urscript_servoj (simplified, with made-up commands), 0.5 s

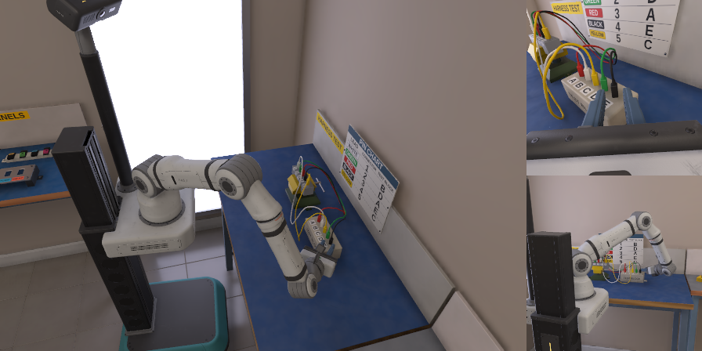R joints 43 59 91 78 80 31, 617 -224 96, 59 77 -25, 79 -61 0, 24. Torso joints 568. Base. Camera 274 -946 1047, 12 75 -64, 99 -15 2
servoj([0.7486, 1.0253, 1.5864, 1.3593, 1.4000, 0.5335])
rq_move(199)
set_torso([0.568])
set_base([0.000, 0.000, 0.0000])

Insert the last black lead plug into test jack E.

servoj([0.8244, 0.8551, 1.6125, 1.1637, 1.3332, 0.6853])
rq_move(129)
set_base([0.000, 0.000, 0.0002])
